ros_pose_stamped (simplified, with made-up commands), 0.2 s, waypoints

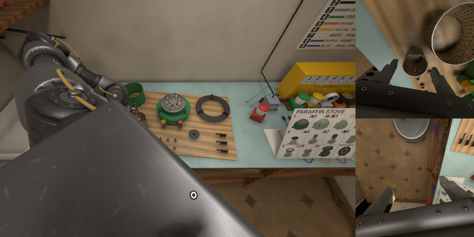R 374 -275 444, 0 0 -100, 48 88 0, 110. L 205 465 99, 0 0 -100, 100 0 0, 77. Base. Head 43 56. Camera 101 49 780, 41 39 -82, 69 -73 0
right_pose: {position: {x: 0.3742, y: -0.2746, z: 0.4441}, orientation: {x: 0.248, y: 0.969, z: -0.002, w: 0.001}}
right_gripper: {position: 0.1100}
left_pose: {position: {x: 0.2046, y: 0.4655, z: 0.0988}, orientation: {x: -0.707, y: -0.708, z: 0.000, w: 0.001}}
left_gripper: {position: 0.0768}
base: {forward: 0.0000, left: 0.0000, turn_left: 0.000}
head: {pan: 0.759, tilt: 0.970}

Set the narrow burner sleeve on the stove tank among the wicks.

right_pose: {position: {x: 0.3749, y: -0.2743, z: 0.4440}, orientation: {x: 0.248, y: 0.969, z: -0.002, w: 0.001}}
left_pose: {position: {x: 0.2048, y: 0.4645, z: 0.0809}, orientation: {x: -0.707, y: -0.708, z: 0.001, w: 0.001}}
base: {forward: -0.0002, left: 0.0000, turn_left: 0.000}
